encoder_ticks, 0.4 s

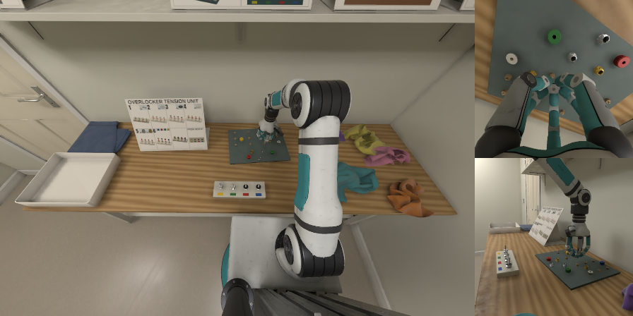R joints -5 41 90 0 49 -66, 654 51 72, 0 0 -100, 33 94 0, 18, tips 0 -17 146, 16 -5 146, 10 14 146, -10 15 146, -17 -6 146. Torso joints 668. Camera 15 190 782, 56 3 -83, 5 -100 0
1993,2511,3068,2049,2610,1298,18,0,-17,146,16,-5,146,10,14,146,-10,15,146,-17,-6,146,668

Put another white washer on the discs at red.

1960,2396,3214,2049,2580,1332,3,0,-14,145,13,-4,145,8,10,144,-9,12,144,-13,-4,144,668
